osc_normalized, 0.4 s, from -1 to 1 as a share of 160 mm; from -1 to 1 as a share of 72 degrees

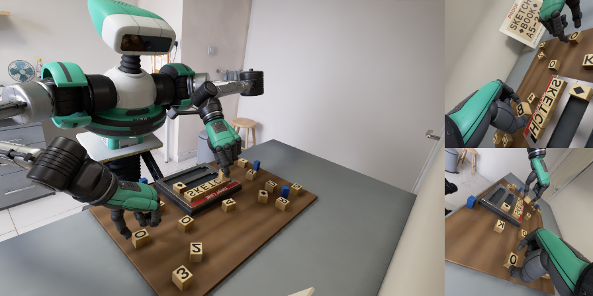R 535 -225 53, 1 9 -100, 14 99 9, 23, tips 15 21 125, 15 74 126, 7 44 74, -10 40 66, -21 39 60. L 526 31 98, 23 16 -96, -89 43 -14, 14, tips 15 -26 124, 16 -65 125, 7 -44 63, -10 -42 56, -22 -41 51. Base. Camera 910 -423 429, -60 68 -41, 71 69 10

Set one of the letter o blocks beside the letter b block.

[0.000, 0.000, 0.000, 0.000, 0.000, 0.000, 0.52, 0.000, 0.000, 0.000, 0.000, 0.000, 0.000, 0.000, 0.000, 0.000, 0.000, 0.000, 0.000, 0.000, 0.000, 0.000, -0.333, -0.326, -0.064, -0.007, -0.050, 0.265, 1.00, 0.000, 0.000, 0.000, 0.000, 0.000, 0.000, 0.000, -0.005, -0.006, 0.002, -0.011, -0.005, -0.003, -0.008, -0.007, 0.000, 0.000, 0.000]
